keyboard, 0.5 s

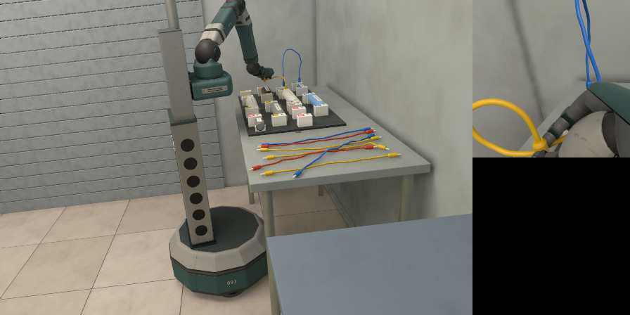R 131 453 2275, -17 59 79, 97 -5 25, 2, tips 16 35 124, 16 58 125, 7 45 63. Base. Camera 1371, -4 39 92, 100 10 0

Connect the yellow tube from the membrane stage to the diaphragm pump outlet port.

> f12 w1 x2
